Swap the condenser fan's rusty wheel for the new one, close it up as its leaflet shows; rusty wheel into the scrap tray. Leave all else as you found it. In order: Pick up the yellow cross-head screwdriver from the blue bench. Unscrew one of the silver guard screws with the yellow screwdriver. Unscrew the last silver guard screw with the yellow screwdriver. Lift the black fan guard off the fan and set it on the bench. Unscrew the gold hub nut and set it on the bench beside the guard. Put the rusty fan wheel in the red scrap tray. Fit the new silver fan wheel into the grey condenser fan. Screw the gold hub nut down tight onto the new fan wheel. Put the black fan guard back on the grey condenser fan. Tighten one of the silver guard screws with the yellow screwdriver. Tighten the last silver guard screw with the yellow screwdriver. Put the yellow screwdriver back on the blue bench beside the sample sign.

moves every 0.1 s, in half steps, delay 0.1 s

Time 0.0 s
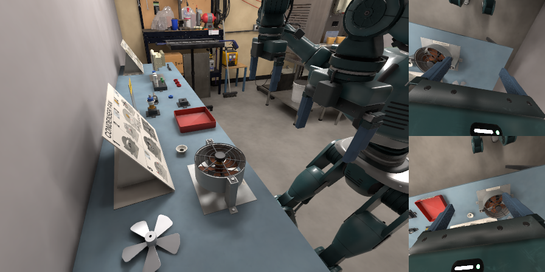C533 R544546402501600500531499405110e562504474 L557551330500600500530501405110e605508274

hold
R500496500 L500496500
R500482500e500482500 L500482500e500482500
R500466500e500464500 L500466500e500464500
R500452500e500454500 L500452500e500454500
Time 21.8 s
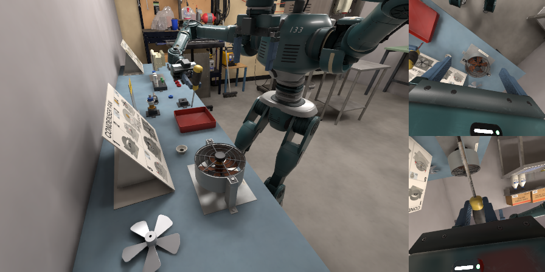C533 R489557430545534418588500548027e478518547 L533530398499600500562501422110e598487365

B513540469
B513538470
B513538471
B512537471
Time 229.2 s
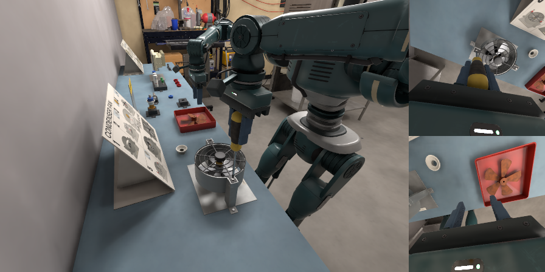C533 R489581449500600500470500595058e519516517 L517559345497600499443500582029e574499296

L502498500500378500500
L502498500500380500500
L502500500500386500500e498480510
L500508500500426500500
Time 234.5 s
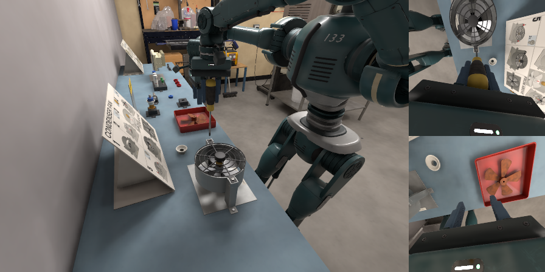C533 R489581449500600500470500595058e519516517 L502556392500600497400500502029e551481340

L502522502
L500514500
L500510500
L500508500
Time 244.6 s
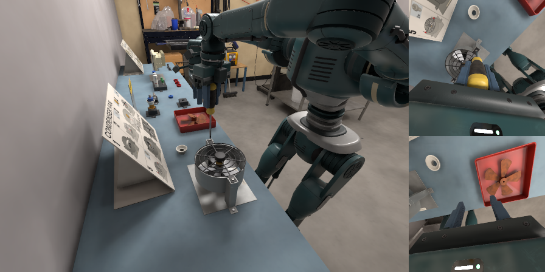C533 R489581449500600500470500595058e519516517 L502559392498600503567500574029e547496330

L500500500500378500500
L500498502500378502500e508466520
L500498502500378502500
L500498500500380500500
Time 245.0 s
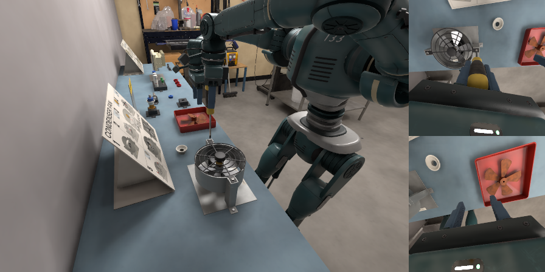C533 R489581449500600500470500595058e519516517 L502559392496600500486499599029e548490333

L500500500500380500500
L500498500500378500500
L500498500500380500500e511470528
L500500500500388502500
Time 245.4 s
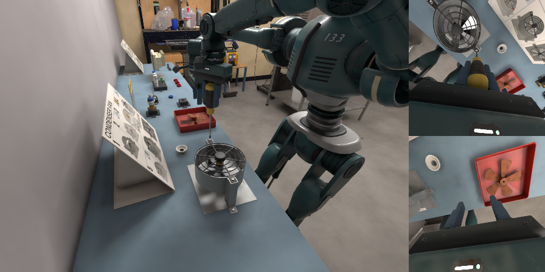C533 R489581449500600500470500595058e519516517 L502559392498600498415499553029e549485338

L500508500500428502500
L500516500500478500500
L500514500500544498500
L500508500500594500500
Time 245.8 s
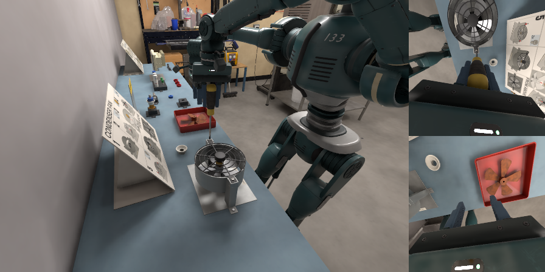C533 R489581449500600500470500595058e519516517 L502560392499600497400499504029e550481342

L500506500500616500500
L500506500500622500500
L500506500500622498500
L500506498502624498500
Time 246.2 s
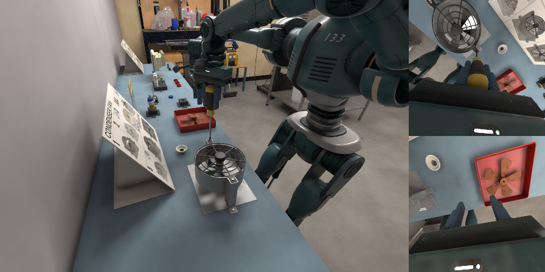C533 R489581449500600500470500595058e519516517 L502561392497600497429500570029e548486337

L500506498502624498500
L500506500502624500500e494528480
L500506500500624500500
L500506500500622500500
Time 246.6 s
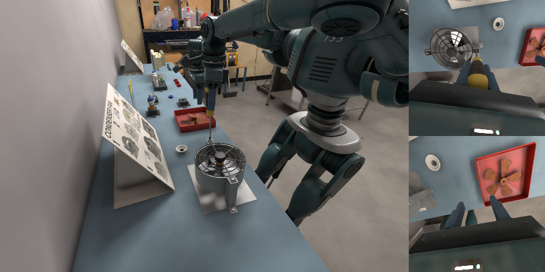C533 R489581449500600500470500595058e519516517 L502560392496600501508500600029e547492332

L500506500500624498500
L498506500502624498500
L500506500502622498500
L500506500502622500500
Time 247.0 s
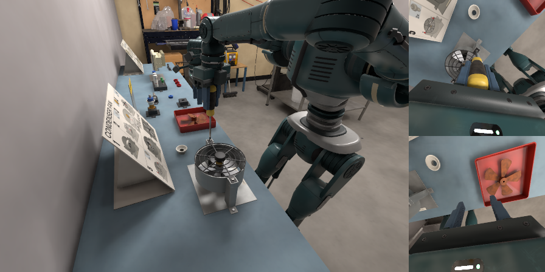C533 R489581449500600500470500595058e519516517 L502560392498600503582500558029e546498330

L500506500502622500500e494522496
L498506500500622498500
L498506500500622498500
L500506500500624500500
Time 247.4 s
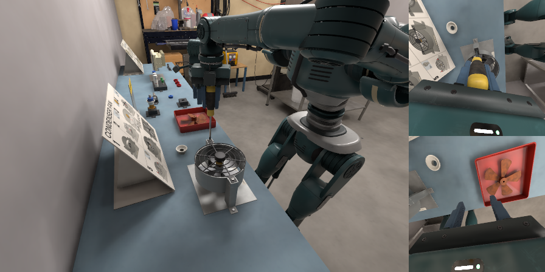C533 R489581449500600500470500595058e519516517 L502560392501600503597500475029e544502329

L500506500502622500500
L500506500500622500500
L500506500500622500500
L500506500500616500500
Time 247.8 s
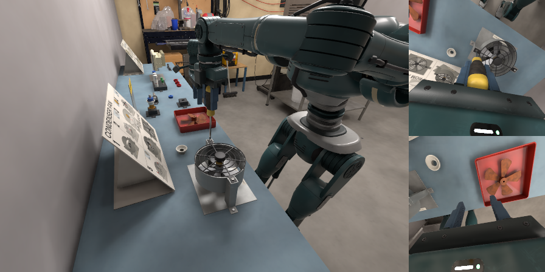C533 R489581449500600500470500595058e519516517 L502561392503600501543500410029e543507330

L498506500500574498500e498504504
L498506500500530498500
hold
hold
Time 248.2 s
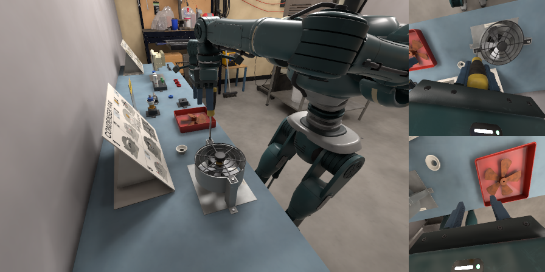C533 R489581449500600500470500595058e519516517 L502561392503600499490500400029e542508331

L500496500
L500490500500492500500
L500488500500452500500
L500492498500408502500
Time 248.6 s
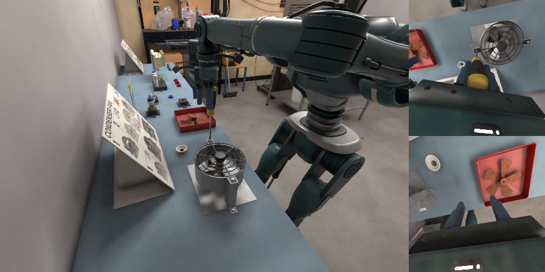C533 R489581449500600500470500595058e519516517 L502559392503600499495500400029e543507331

L500498498500384502500
L500500500502380500500
L500500500502378500500e506482496
L500500500500378500500
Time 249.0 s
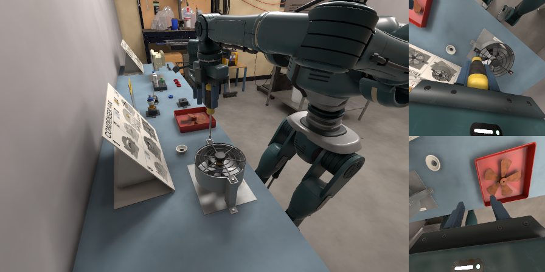C533 R489581449500600500470500595058e519516517 L502559392503600503569500428029e544505330

L502498500500378500500
L500498500500380500500
L500498500500380500500e508474502
L502500500500378500500
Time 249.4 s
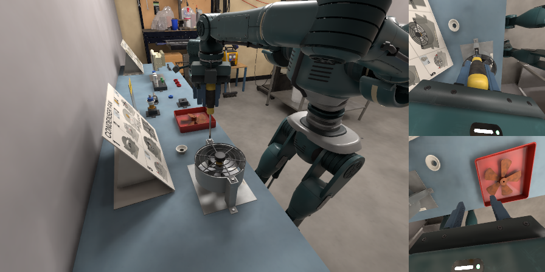C533 R489581449500600500470500595058e519516517 L502559392500600504600500507029e545501329

L500500500500378502500
L500500500500378500500
L500498500500380500500
L500498500500380500500e508466516
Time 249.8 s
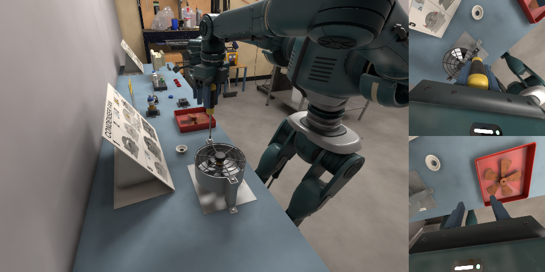C533 R489581449500600500470500595058e519516517 L502559392497600503558499581029e547496330

L502500502500380500500
L500500502500380500500
L500498500500380500500
L500498500500378502500
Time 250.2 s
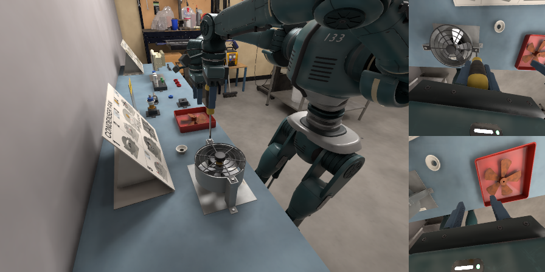C533 R489581449500600500470500595058e519516517 L502559392497600500476499597029e548490333

L500498500500378502500
L500498500500378500500e509470530
L500498500500378500500
L500500500500388500500
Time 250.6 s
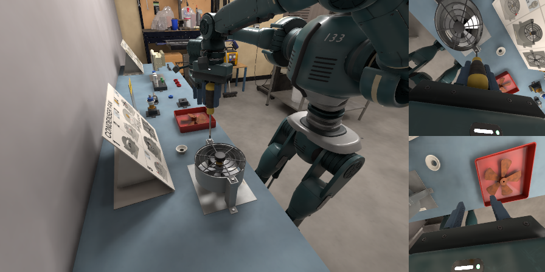C533 R489581449500600500470500595058e519516517 L502559392498600497410499543029e550484338

L500508500500428500500
L500516500500480500500
L500514500500544500500
L500508500500592500500
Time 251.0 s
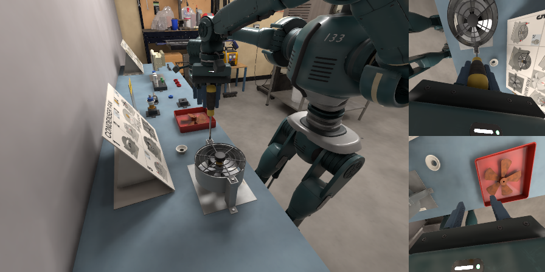C533 R489581449500600500470500595058e519516517 L502561392499600497400499507029e550481342

L500504500500618500500
L500506500500624500500
L500506500502622498500
L498506498502624498500
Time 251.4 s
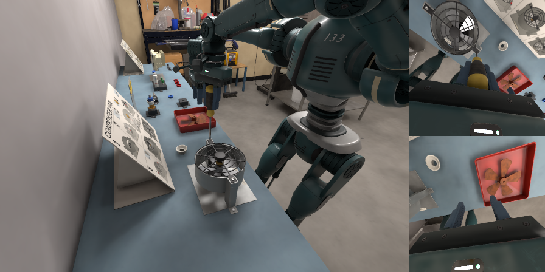C533 R489581449500600500470500595058e519516517 L502561392497600498437500577029e549486337

L500506500502624498500e493528476
L500506500500622500500
L500506500500622500500
L500506500502622500500
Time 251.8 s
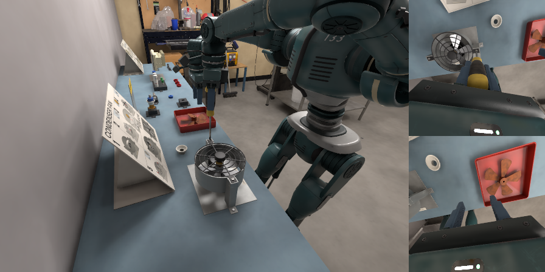C533 R489581449500600500470500595058e519516517 L502561392496600501519500598029e547491333

L500506498502622498500
L500506500500622500500
L500506500500622500500
L498506500500622498500
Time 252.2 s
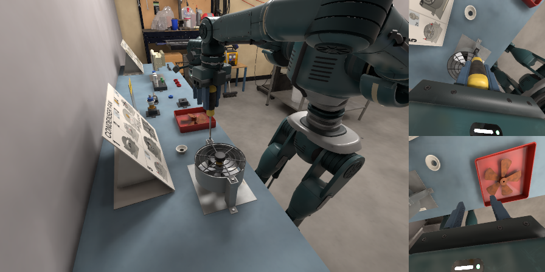C533 R489581449500600500470500595058e519516517 L502561392498600503587500549029e546498330

L498506500502622498500e494522498
L500506500502622498500
L500506500500622500500
L500506500500622500500
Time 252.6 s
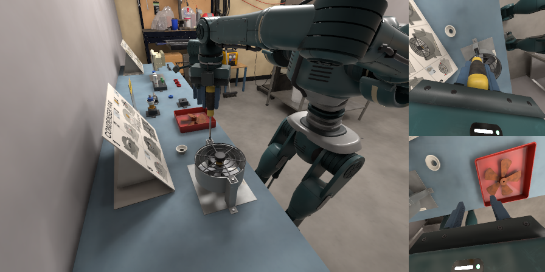C533 R489581449500600500470500595058e519516517 L502561392501600503593500464029e545502329

L500506500500622500500
L500506500500622500500
L498506500500622498500
L498506500500614498500
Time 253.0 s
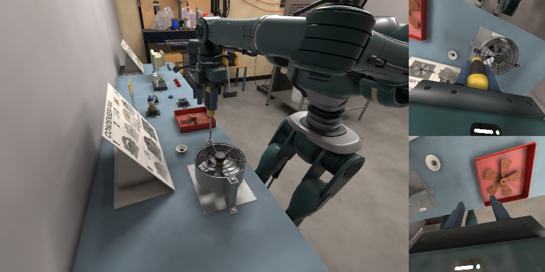C533 R489581449500600500470500595058e519516517 L502561392503600501533500406029e543506330

L500506500500576500500
hold
L500506498502506500500
hold
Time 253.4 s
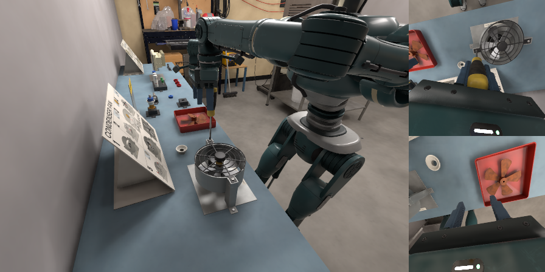C533 R489581449500600500470500595058e519516517 L502561392503600499490499401029e542508331

hold
L498498500
L498490500500492500500e502488502
L500488500500452500500e504482500
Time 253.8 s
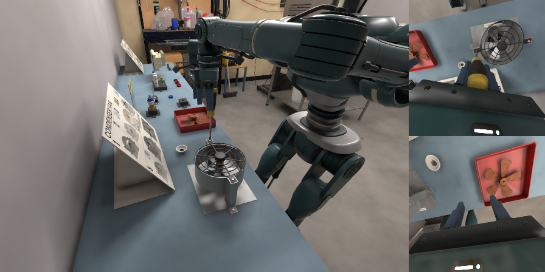C533 R489581449500600500470500595058e519516517 L502560392503600500490500401029e543508330

L502494500500408500500e504484498
L500498500500384500500
L500500500500380500500
L500498500500378500500
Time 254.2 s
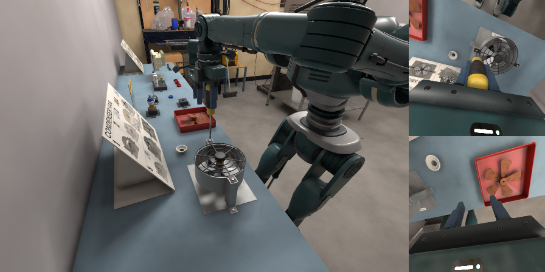C533 R489581449500600500470500595058e519516517 L502559392503600502552500415029e543505330

L500498500500380500500e508478496
L500500500500378500500
L500500500500378502500
L502498500500380502500
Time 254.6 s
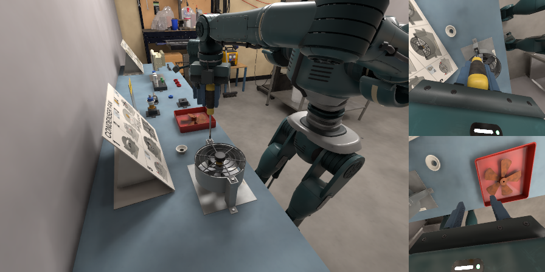C533 R489581449500600500470500595058e519516517 L502559392501600504599500486029e545501329

L500498500500380500500
L500500500500380500500e508472508
L500500500500380500500
L500498500500378500500
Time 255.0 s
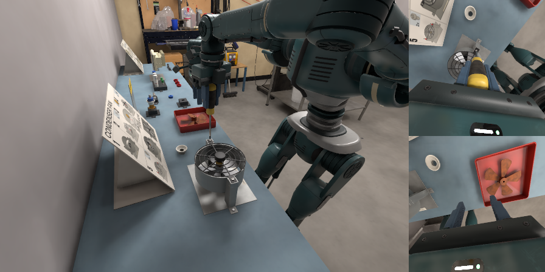C533 R489581449500600500470500595058e519516517 L502559392498600503575500566029e546497330

L500498500500380500500
L500498500500380502500e508468518
L502500502500380502500
L502498502500380500500
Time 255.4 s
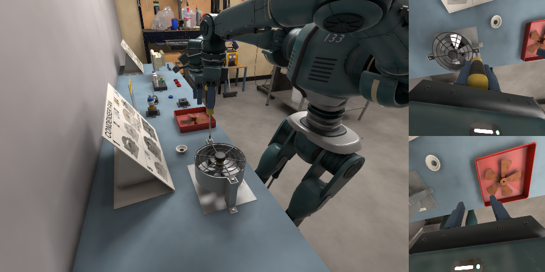C533 R489581449500600500470500595058e519516517 L502559392496600501497499600029e548491333

L500498500500378500500
L498498500500378500500e509470526
L500500500500380500500
L500500500500380502500
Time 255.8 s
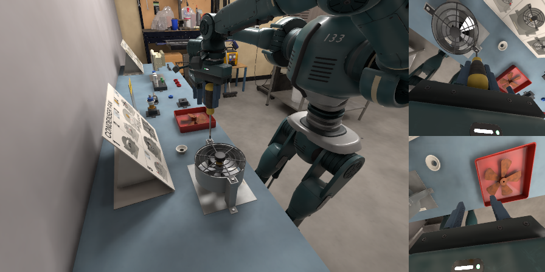C533 R489581449500600500470500595058e519516517 L502559392498600498421499562029e549485337

L500500500500388502500
L500506500500428500500
L500514500500478500500
L500514500500544500500
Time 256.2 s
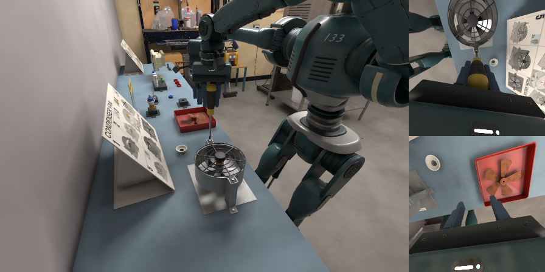C533 R489581449500600500470500595058e519516517 L502560392499600497400499503029e551480342

L500508498500594500500
L500506500500616500500
L500506500500622500500e493524474
L498506500500622498500
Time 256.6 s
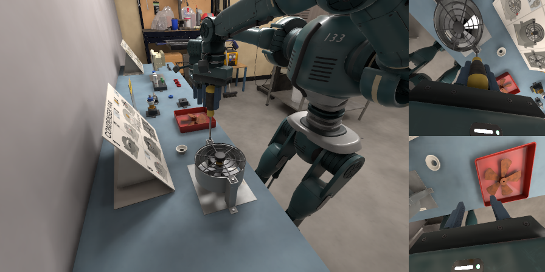C533 R489581449500600500470500595058e519516517 L502561392497600497421499562029e549484339

L498506500500624498500
L500506498502624500500
L500506498502624500500
L500506500502622500500
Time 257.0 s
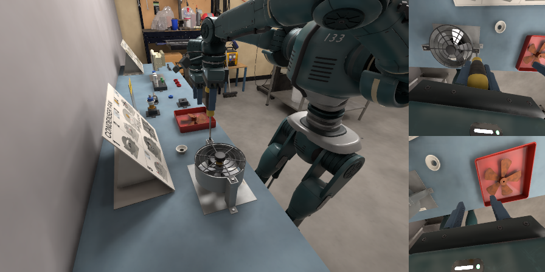C533 R489581449500600500470500595058e519516517 L502561392496600500498499600029e548490334

L500506500500620500500
L500506500500622500500e494528486
L500506500500622498500
L498506500500624498500
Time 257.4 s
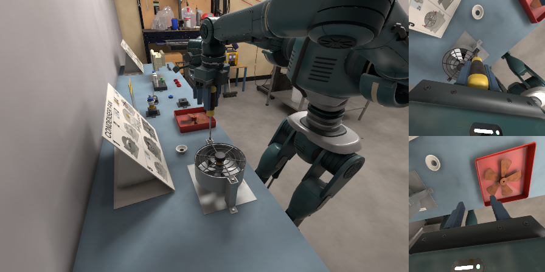C533 R489581449500600500470500595058e519516517 L502561392497600503574500567029e546496330

L498506500500624498500
L500506498502622500500
L500506498502622500500e494522496
L500506500502622500500
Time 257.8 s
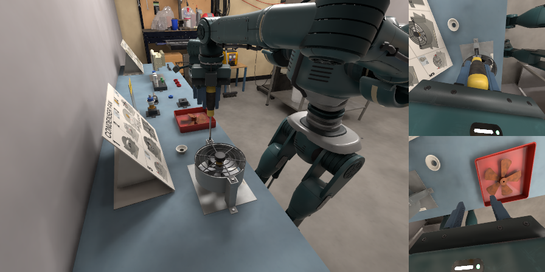C533 R489581449500600500470500595058e519516517 L502561392500600503599500485029e545501329

L498506500500622500500
L498506500500624500500
L498506500500622500500
L500506500500622500500
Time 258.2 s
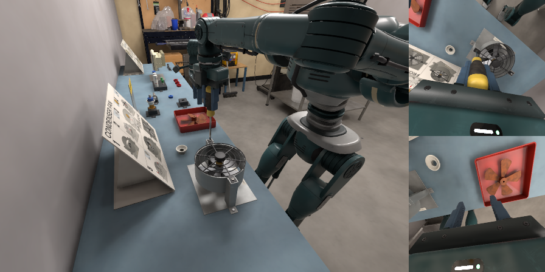C533 R489581449500600500470500595058e519516517 L502561392503600502553500415029e544505330

L500506500500614500500e496510504
L500506500500574500500
L498506500500532500500
hold
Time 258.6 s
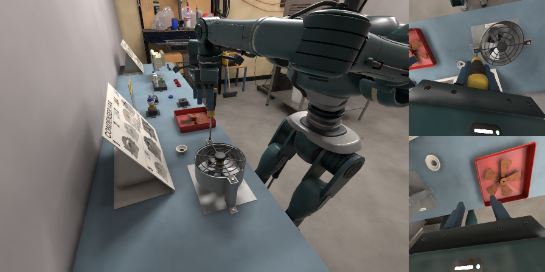C533 R489581449500600500470500595058e519516517 L502561392503600499491500400029e543507330

hold
L500498500
L500490500500492500500
L500488500500452500500
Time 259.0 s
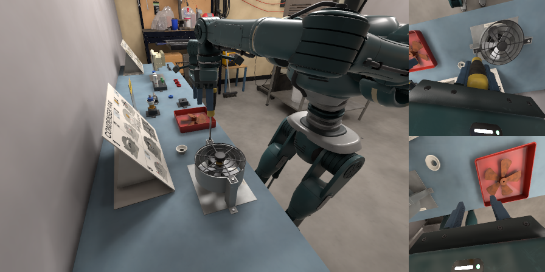C533 R489581449500600500470500595058e519516517 L502561392503600499490500401029e543507331

L500492500500406500500
L500498500500384500500
L500500500500380500500e508482494
L500500500500380500500
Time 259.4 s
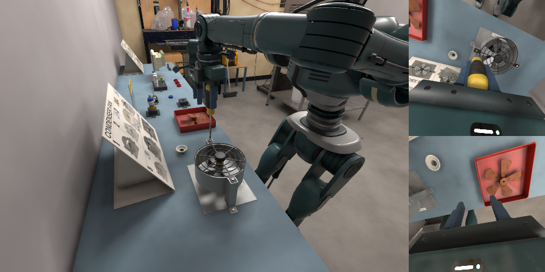C533 R489581449500600500470500595058e519516517 L502559392503600502552500415029e543505330

L500498500500378502500
L500500500500378502500
L502498500500380500500e508478498
L502500500502380500500
